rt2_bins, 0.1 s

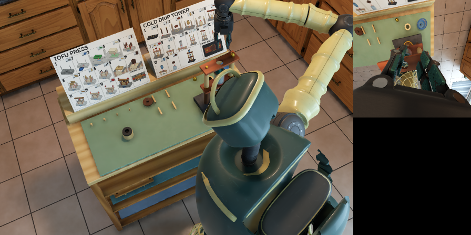R 571 -504 377, 0 0 -100, -72 -69 0, 36. Base. Camera -193 465 1627, 42 -36 -83, -71 -70 -6

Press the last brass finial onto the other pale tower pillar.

0 139 131 117 128 128 137 173 128 128 128
